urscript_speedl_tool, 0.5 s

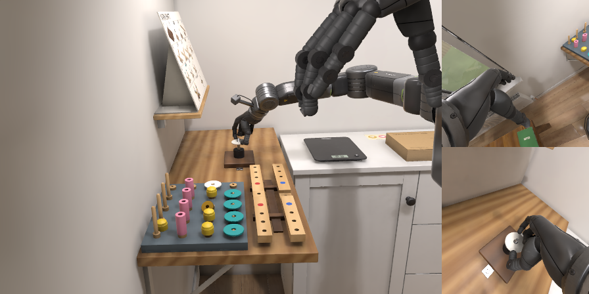R 41 454 1279, -24 97 -8, -34 -1 94, 28, tips 15 18 107, 16 78 108, 6 45 63, -11 43 56, -22 42 51. L 137 83 346, 0 100 0, 100 0 -8, 96, tips 15 12 123, 21 -106 124, 4 -106 125, -13 -107 122, -28 -104 102. Base. Camera 526, -2 34 94, 100 5 0

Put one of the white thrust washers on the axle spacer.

speedl(in_tool([-0.011, 0.002, 0.039, 0.00, 0.00, 0.00]), a=5) # right
rq_move(220) # right
set_thumb([0.000, 0.000, 0.000]) # right
set_index([0.000, 0.000, 0.000]) # right
set_middle([0.000, 0.000, 0.000]) # right
set_ring([0.000, 0.000, 0.000]) # right
set_little([0.000, 0.000, 0.000]) # right
speedl(in_tool([0.001, -0.001, 0.000, 0.00, 0.00, 0.00]), a=5) # left
rq_move(0) # left
set_thumb([0.000, 0.000, 0.000]) # left
set_index([0.000, 0.000, 0.000]) # left
set_middle([0.000, 0.000, 0.000]) # left
set_ring([0.000, 0.000, 0.000]) # left
set_little([0.000, 0.000, 0.000]) # left
set_base([0.000, 0.000, 0.000])
